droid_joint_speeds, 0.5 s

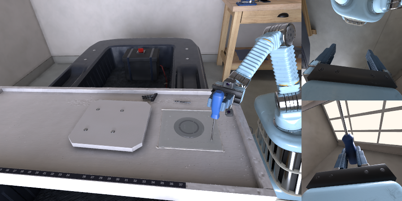R joints 10 -9 -35 108 -37 -36 15, 451 -644 942, 86 -48 19, 49 87 1, 28. L joints -69 22 -18 59 -6 115 49, 311 -32 962, 0 0 -100, 0 100 0, 94. Torso joints 240. Camera 925 -758 1298, -80 -14 -59, -13 99 -7

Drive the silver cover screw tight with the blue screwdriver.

[0.13, 0.43, -0.51, -0.51, -1.03, -1.03, 1.34, 1.00, 0.00, 0.00, 0.00, 0.00, 0.00, 0.00, 0.00, 0.00, 0.000]
